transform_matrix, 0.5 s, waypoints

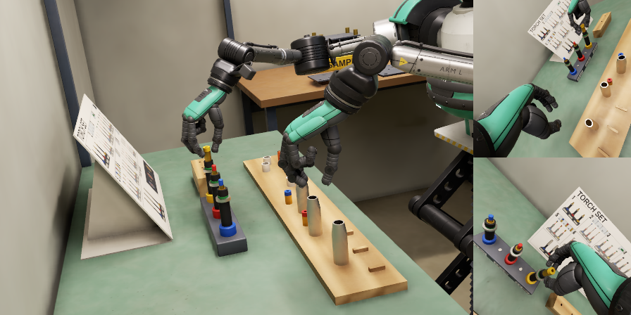R 647 -88 140, -1 -1 -100, 98 18 -1, 18, tips 14 30 124, 24 63 125, 6 63 125, -10 40 62, -21 39 56. L 522 287 180, 0 0 -100, -87 50 0, 23, tips 15 -27 124, 24 -66 126, 7 -65 126, -10 -40 66, -21 -39 59. Base. Camera 774 1106 519, -15 -93 -32, -97 20 -12
right matrix: -0.185 0.983 -0.011 0.647 0.983 0.184 -0.008 -0.088 -0.006 -0.012 -1.000 0.140; gripper: 0.018; thumb: 0.014 0.030 0.124; index: 0.024 0.063 0.125; middle: 0.006 0.063 0.125; ring: -0.010 0.040 0.062; little: -0.021 0.039 0.056
left matrix: -0.498 -0.867 -0.003 0.522 -0.867 0.498 0.002 0.287 0.000 0.004 -1.000 0.180; gripper: 0.023; thumb: 0.015 -0.027 0.124; index: 0.024 -0.066 0.126; middle: 0.007 -0.065 0.126; ring: -0.010 -0.040 0.066; little: -0.021 -0.039 0.059
base: 0.000 0.000 0.000

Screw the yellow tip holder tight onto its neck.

right matrix: -0.920 0.392 -0.010 0.649 0.392 0.920 0.000 -0.089 0.010 -0.004 -1.000 0.141; gripper: 0.010; thumb: 0.015 0.035 0.124; index: 0.024 0.058 0.125; middle: 0.006 0.059 0.125; ring: -0.010 0.040 0.066; little: -0.021 0.039 0.060
left matrix: -0.498 -0.867 -0.004 0.522 -0.867 0.498 0.003 0.287 -0.001 0.005 -1.000 0.180; little: -0.021 -0.040 0.058
